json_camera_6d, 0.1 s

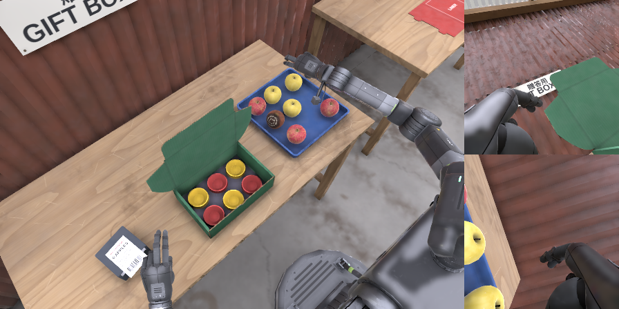R 265 -346 1249, -4 -23 97, -85 -50 -15, 96, tips 15 -10 124, 24 103 125, 6 103 125, -10 40 66, -21 39 59. L -188 265 879, -9 -60 79, 6 79 61, 96, tips 15 12 123, 24 -105 124, 6 -106 125, -10 -40 67, -21 -39 60. Camera 1855, -2 -51 -86
{"right": {"position": [0.265, -0.346, 1.249], "rotation": [-0.525, 0.833, 0.174, -0.850, -0.503, -0.154], "gripper": 0.096, "thumb": [0.015, -0.010, 0.124], "index": [0.024, 0.103, 0.125], "middle": [0.006, 0.103, 0.125], "ring": [-0.010, 0.040, 0.066], "little": [-0.021, 0.039, 0.059]}, "left": {"position": [-0.188, 0.265, 0.879], "rotation": [0.994, -0.104, 0.038, 0.059, 0.793, 0.606], "gripper": 0.096, "thumb": [0.015, 0.012, 0.123], "index": [0.024, -0.105, 0.124], "middle": [0.006, -0.106, 0.125], "ring": [-0.010, -0.040, 0.067], "little": [-0.021, -0.039, 0.060]}}

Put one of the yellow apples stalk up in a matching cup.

{"right": {"position": [0.270, -0.351, 1.273], "rotation": [-0.602, 0.793, -0.089, -0.795, -0.606, -0.023], "gripper": 0.096, "thumb": [0.015, -0.009, 0.124], "index": [0.024, 0.103, 0.125], "middle": [0.006, 0.103, 0.126], "ring": [-0.010, 0.040, 0.066], "little": [-0.021, 0.039, 0.059]}, "left": {"position": [-0.188, 0.265, 0.879], "rotation": [0.994, -0.103, 0.038, 0.059, 0.792, 0.607], "gripper": 0.096, "thumb": [0.015, 0.012, 0.123], "index": [0.023, -0.106, 0.124], "middle": [0.006, -0.106, 0.125], "ring": [-0.010, -0.040, 0.066], "little": [-0.021, -0.039, 0.060]}}
